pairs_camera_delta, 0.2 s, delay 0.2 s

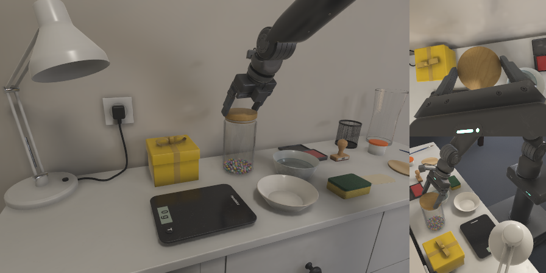R 108 -81 743, -26 60 76, 90 -14 42, 98. Camera 372, 1 -94 -33

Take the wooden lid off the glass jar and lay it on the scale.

position x=+0 y=-18 z=-6 rotation rx=+0.1 ry=+0.0 rz=-0.1 grip=-10
